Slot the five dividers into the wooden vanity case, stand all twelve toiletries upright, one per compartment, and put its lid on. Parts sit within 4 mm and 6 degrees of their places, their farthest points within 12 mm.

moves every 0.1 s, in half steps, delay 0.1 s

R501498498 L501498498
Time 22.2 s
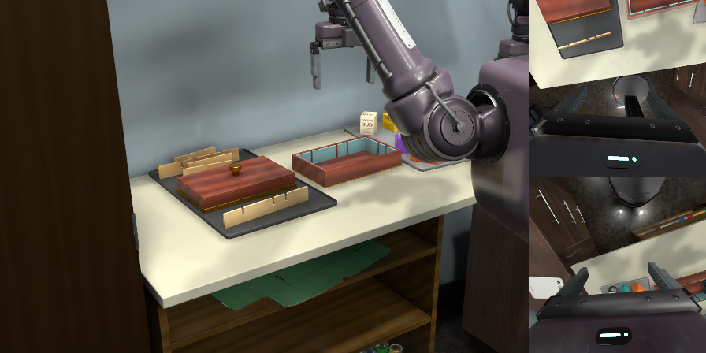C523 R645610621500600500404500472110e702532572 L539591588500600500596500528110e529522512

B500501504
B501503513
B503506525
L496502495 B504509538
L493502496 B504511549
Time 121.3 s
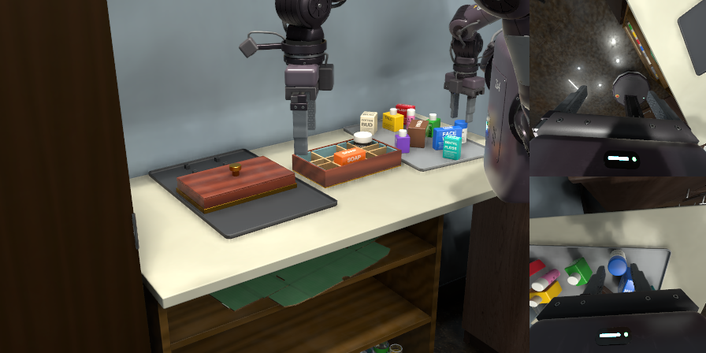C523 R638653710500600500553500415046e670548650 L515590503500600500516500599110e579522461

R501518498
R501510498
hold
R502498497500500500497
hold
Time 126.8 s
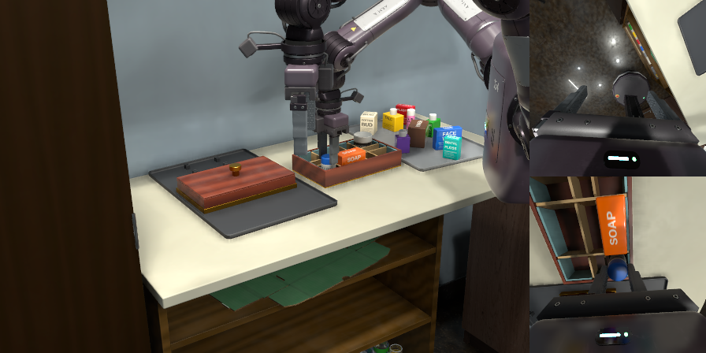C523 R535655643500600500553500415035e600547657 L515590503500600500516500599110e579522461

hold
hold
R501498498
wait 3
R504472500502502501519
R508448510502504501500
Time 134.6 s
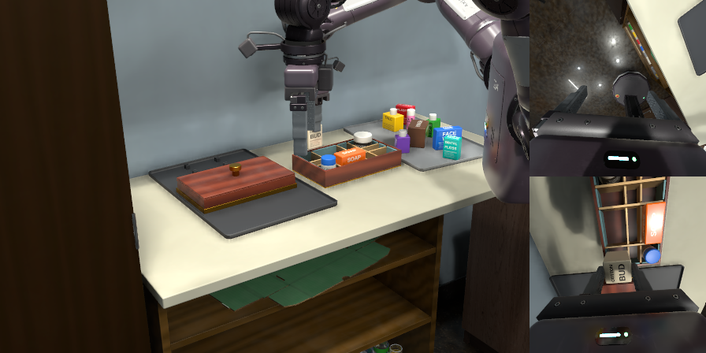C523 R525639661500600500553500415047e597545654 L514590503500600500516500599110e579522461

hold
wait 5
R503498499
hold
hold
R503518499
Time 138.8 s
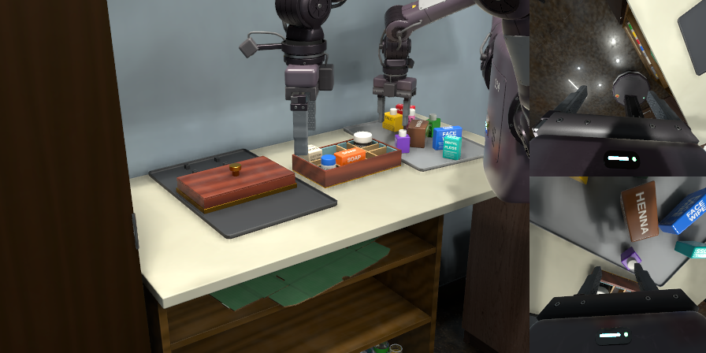C523 R588649698500600500587500451059e645547662 L515590503500600500516500599110e579522461

R586502547500482500500
R571500537500484500500
R552498526500488500500
R530498513
hold
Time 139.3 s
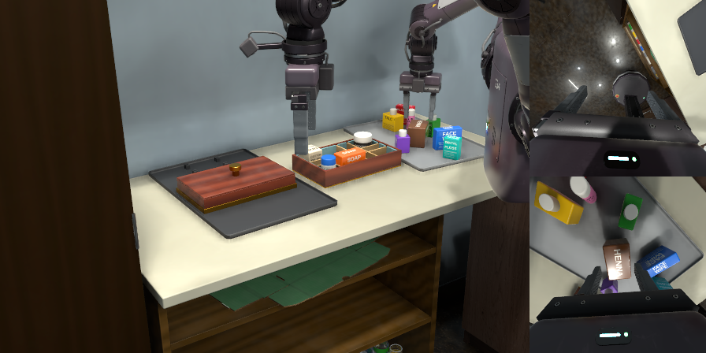C523 R607649709500600499593500464059e651543658 L515590503500600500516500599110e579522461

hold
hold
hold
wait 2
R500500496
hold
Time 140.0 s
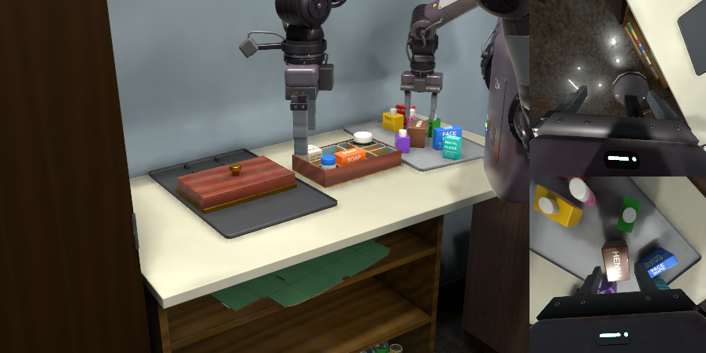C523 R607649709500600500593500464059e651542658 L515590503500600500516500599110e579522461

hold
hold
R501510498502498501500
R499524497502496501500
R499528497500496500500
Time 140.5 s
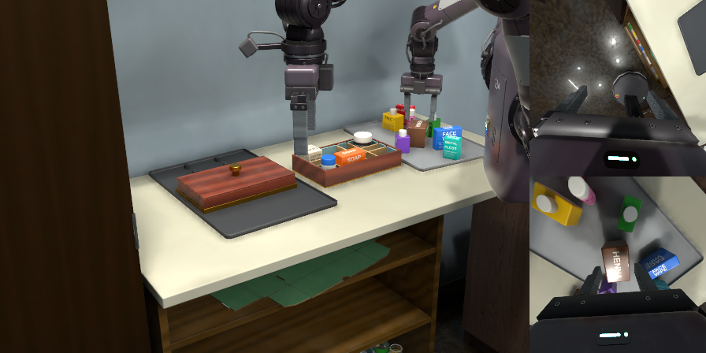C523 R607651709500600500594500465059e651543658 L515590503500600500516500599110e579522461

R501524498500498500497
R501516498500500500496
R501510498
hold
R504498498500500500497
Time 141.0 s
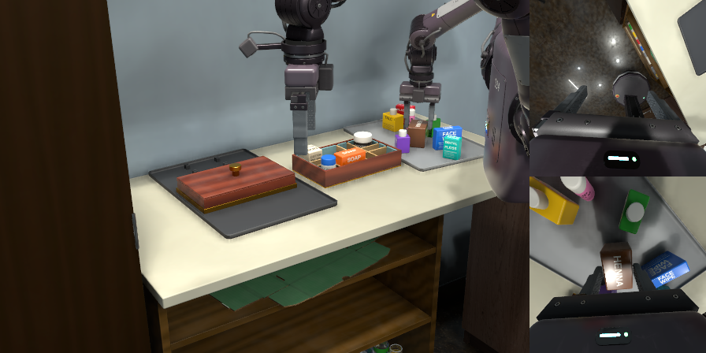C523 R606657709500600500594500466055e650546660 L515590503500600500516500599110e579522461

R502498497
R501498498502500501497
hold
hold
R501470498
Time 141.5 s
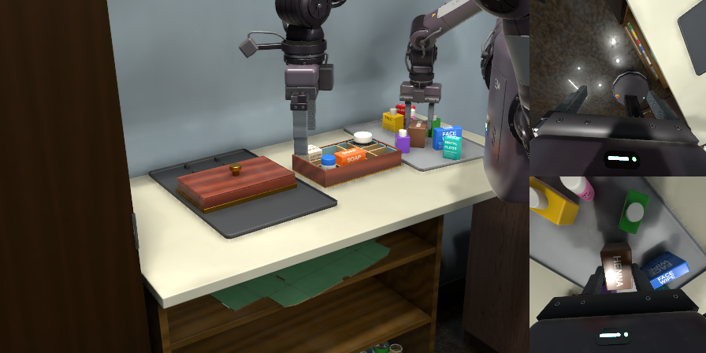C523 R606657709500600500594500466050e650546660 L515590503500600500516500599110e579522461

R501442498
R500420496
R492412490500504500500
R464430474500512500500
R434460459498518499500
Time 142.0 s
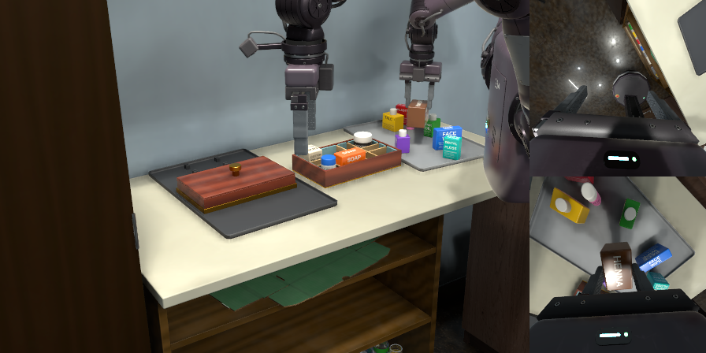C523 R605639708500600501593501464050e651539655 L515590503500600500516500599110e579522461

R417484451498524499500
R410498449500526500500
R409502446500526500500
R411500443500526500500e451518524
R411500443500526500500e444516520
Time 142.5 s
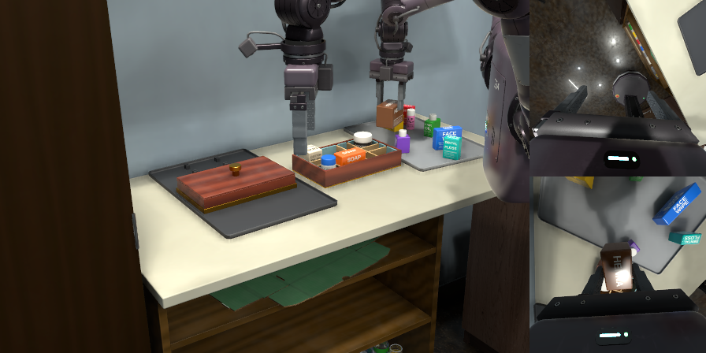C523 R580637694500600500582500443050e644541659 L514590503500600500516500599110e579522461

R410502444500526500500e436516518
R411502447499526502500e430512512
R411500447501526503500
R411498447502526501500
R413498446499524502500
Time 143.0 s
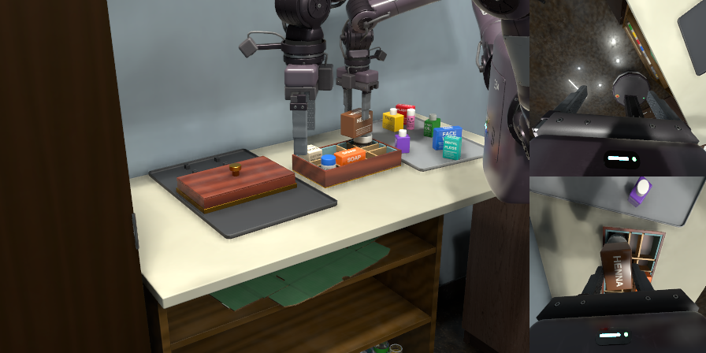C523 R555638680501600501565500424050e627544662 L514590503500600500516500599110e579522461

R425500453499520502500
R446500466499516502500
R469498477499510502500
R486496489
hold
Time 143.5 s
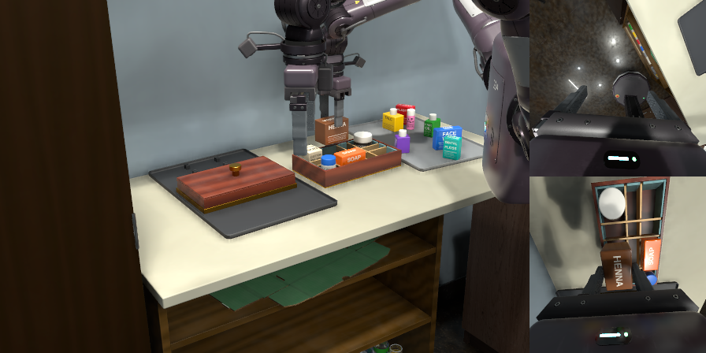C523 R539639670500600500553500415050e611544659 L514591503500600500516500599110e579522461

hold
hold
hold
R502518497
R503538499
R503546499
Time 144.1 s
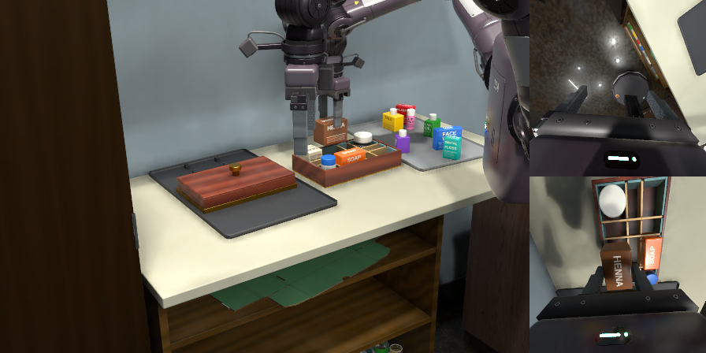C523 R539640670500600500553500415050e610545659 L515590503500600500516500599110e579522461

R503544499
R502546497
R502544497
R502526497
R503510499502500501505
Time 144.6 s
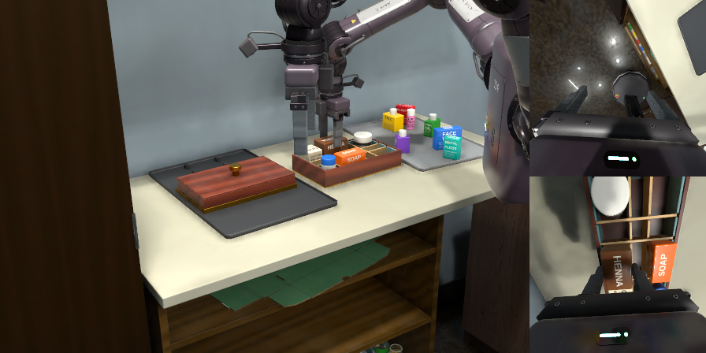C523 R539654670500600500553500415050e607550661 L515590503500600500516500599110e579522461

hold
R504498498
R502498497
hold
hold
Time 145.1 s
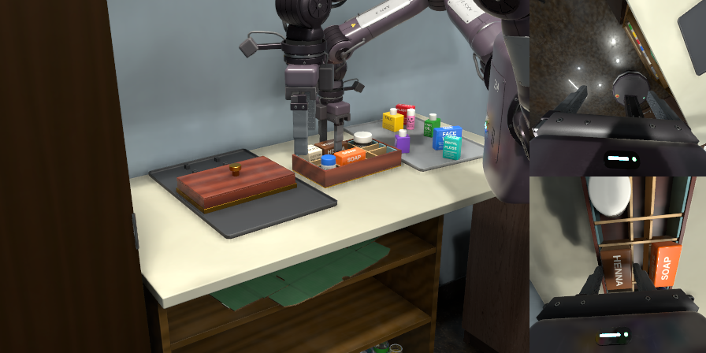C523 R539656670500600500553500415055e607551662 L515590503500600500516500599110e579522461

hold
hold
R505470499500500500532
R515446502500496500500
R543452509500484500500
R574470521500472500500
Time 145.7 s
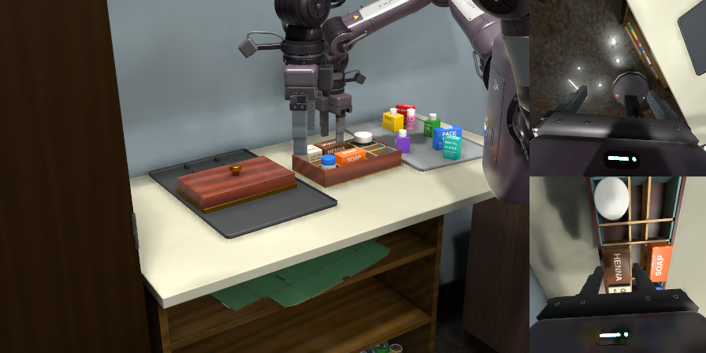C523 R541649671500600500556500417055e609548661 L514591503500600500516500599110e579522461

R589486527500464500500
R593498527500462500500e574500509
R593504527501464498500e572494501
R591502526501464498500e569492494
R591502524501464498500e565484485
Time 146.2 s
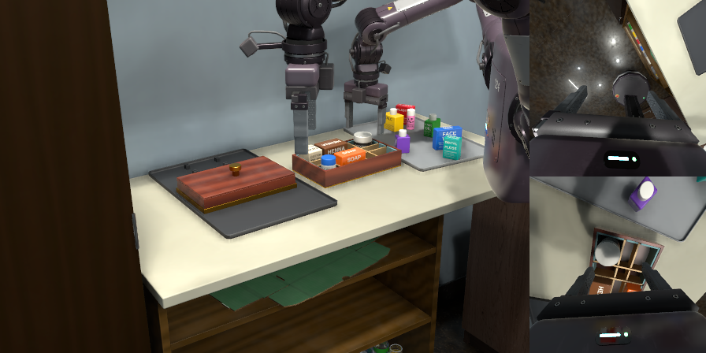C523 R568647680500600500582500443087e636547664 L515590503500600500516500599110e579522461

R592500525500464500500e556474475
R594500526500464500500
R593502527501464498500
R593504527501462498500
R593502527500462500500
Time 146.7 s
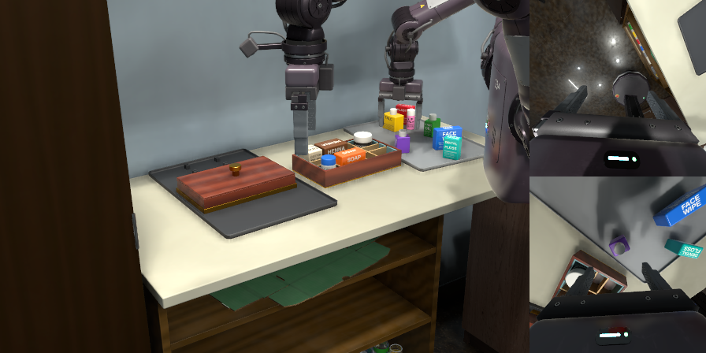C523 R590648687500600500596500472087e648541657 L515590503500600500516500599110e579522461

R591502526500464500500
R591502526500464500500
R591500526501464498500
R588500524503466499500
R572500520500470500500
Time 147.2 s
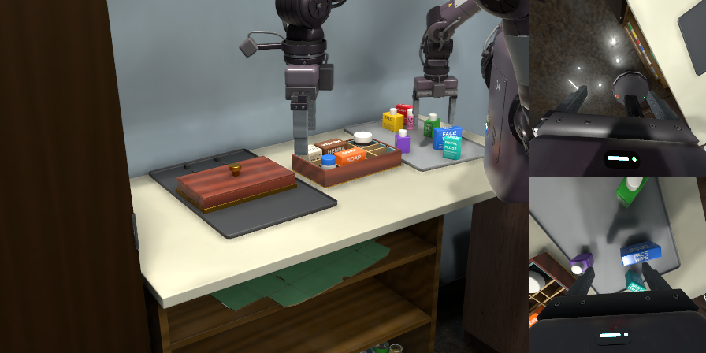C523 R618649695500600500600500510087e657533647 L515590503500600500516500599110e579522461

R555500514500478500500
R530500508500488500500
R511498502
hold
hold
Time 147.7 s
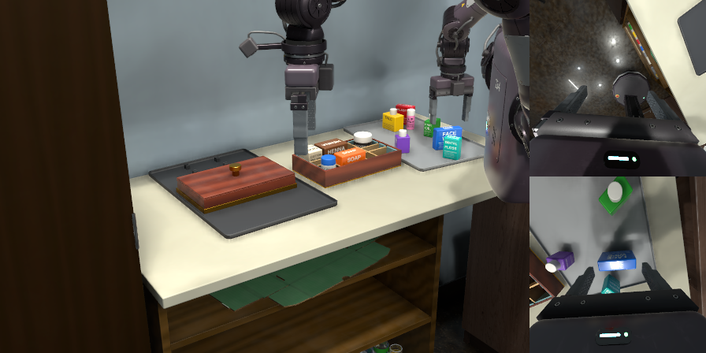C523 R625649698500600500598500520087e657532645 L515590503500600500516500599110e579522461

R499512497
R500524496
R502528497500502500500
R501526498502502501497
R501518498
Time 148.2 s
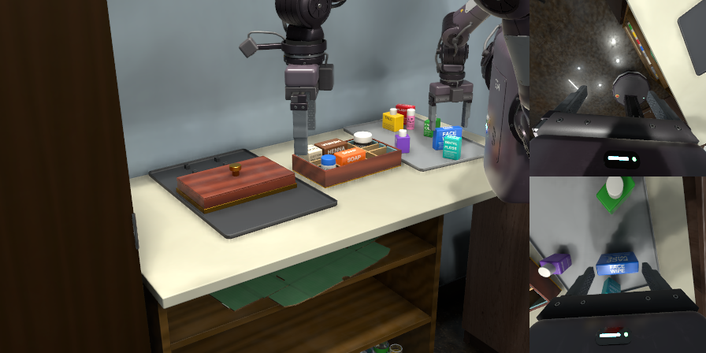C523 R625655697500600500598500520087e657534648 L515590503500600500516500599110e579522461

R502510497
hold
R501498498500500500496
R501498498
R501498498500500500497
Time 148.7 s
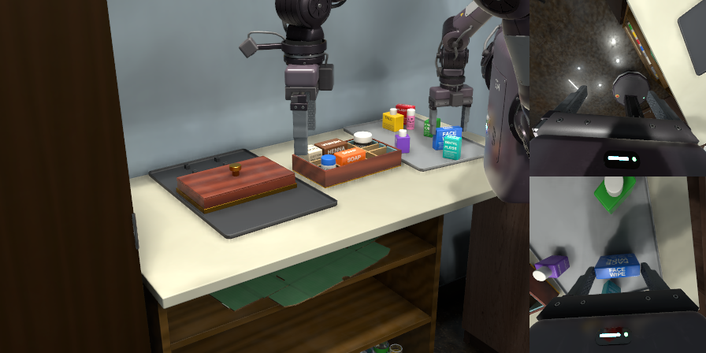C523 R625657697500600500598500519083e657536649 L515590503500600500516500599110e579522461

hold
R501498498500500500497
hold
hold
R502472497
